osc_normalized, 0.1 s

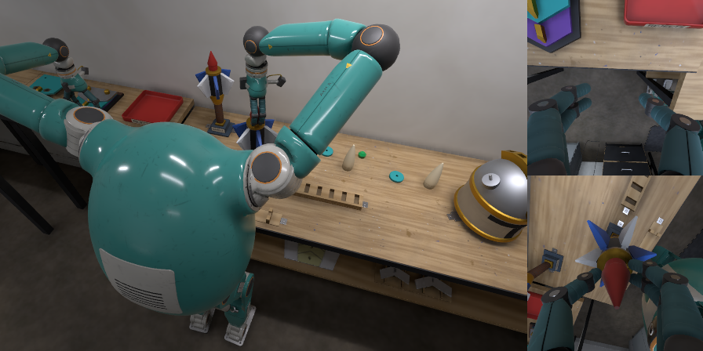R 340 -89 318, -3 3 -100, -88 -47 1, 37, tips 0 -27 146, 12 26 147, -12 27 147. L 333 574 197, 1 0 -100, 0 -100 0, 68, tips 0 43 146, 12 -42 147, -12 -42 147. Base. Camera -388 -339 948, 61 19 -77, 29 -96 0

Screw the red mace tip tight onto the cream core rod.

[-0.001, 0.004, 0.001, -0.001, -0.003, 0.321, 0.42, 0.000, 0.000, 0.000, 0.000, 0.000, 0.000, 0.000, 0.000, 0.000, 0.000, 0.000, 0.000, 0.000, 0.000, 0.000, -0.07, 0.000, 0.000, 0.000, 0.000, 0.000, 0.000, 0.000, 0.000, 0.000, 0.000, 0.000, 0.000]
